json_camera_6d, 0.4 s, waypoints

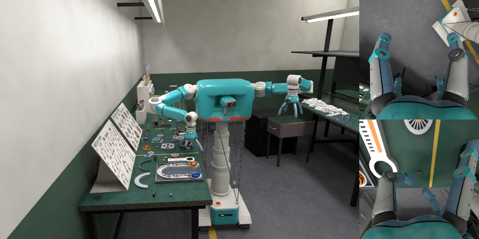R 76 192 1619, 2 95 30, 69 -23 69, 22, tips 0 -18 111, 95 0 110, 0 18 112, -96 0 108. L 720 -41 1583, 2 95 30, -100 3 -3, 126, tips 0 73 123, 73 0 123, 0 -73 123, -73 0 123. Base. Camera 1516, -2 -96 -30
{"right": {"position": [0.076, 0.192, 1.619], "rotation": [-0.728, -0.190, 0.659, 0.685, -0.229, 0.691], "gripper": 0.022, "thumb": [0.000, -0.018, 0.111], "index": [0.095, 0.000, 0.110], "middle": [0.000, 0.018, 0.112], "ring": [-0.096, 0.000, 0.108]}, "left": {"position": [0.720, -0.041, 1.583], "rotation": [0.043, 0.297, -0.954, -0.999, 0.034, -0.034], "gripper": 0.126, "thumb": [0.000, 0.073, 0.123], "index": [0.073, 0.000, 0.123], "middle": [0.000, -0.073, 0.123], "ring": [-0.073, 0.000, 0.123]}, "base": [0.000, 0.000, 0.000]}

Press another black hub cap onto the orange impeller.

{"right": {"position": [0.076, 0.206, 1.623], "rotation": [-0.728, -0.188, 0.660, 0.686, -0.226, 0.692], "gripper": 0.023, "thumb": [0.000, -0.018, 0.112], "index": [0.096, 0.000, 0.108], "middle": [0.000, 0.017, 0.111], "ring": [-0.095, 0.000, 0.109]}, "left": {"position": [0.720, -0.042, 1.583], "rotation": [0.043, 0.295, -0.954, -0.999, 0.034, -0.034], "gripper": 0.126, "thumb": [0.000, 0.073, 0.123], "index": [0.073, 0.000, 0.123], "middle": [0.000, -0.073, 0.123], "ring": [-0.073, 0.000, 0.123]}, "base": [0.000, 0.000, 0.000]}
